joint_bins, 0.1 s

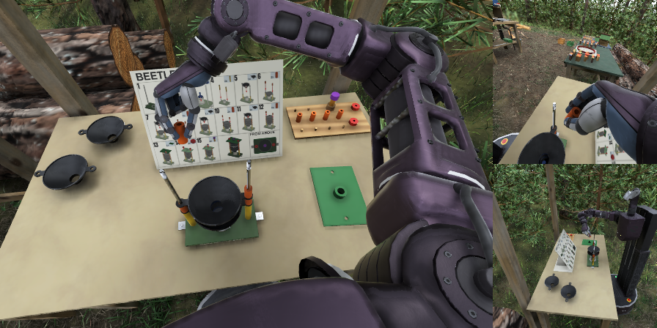R joints 86 44 -74 108 120 -66 3, 400 -19 338, -46 20 -87, 39 92 1, 8, tips 13 27 104, 20 45 105, 5 50 106, -8 35 47, -18 35 43. Torso joints 668. Base. Camera 116 -29 636, 51 -20 -84, -37 -93 0

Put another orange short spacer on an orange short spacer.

127 116 128 124 131 121 118 0 128 128 128 128 128 128 128 128 128 128 128 128 128 128 128 128 128 128 128
